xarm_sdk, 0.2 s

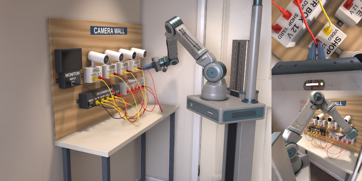R 277 -561 296, 84 -44 -30, 50 47 73, 5. Base. Camera 1075 1418 542, -34 -92 -19, -94 35 0
arm.set_servo_cartesian([277.2, -561.0, 296.1, 112.6, 38.0, 76.8])
arm.set_gripper_position(36)
base.move(0.0, 0.0, 0.0)

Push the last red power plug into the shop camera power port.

arm.set_servo_cartesian([287.6, -566.9, 293.2, 112.2, 38.3, 76.2])
arm.set_gripper_position(0)
base.move(-0.1, 0.0, 0.0)
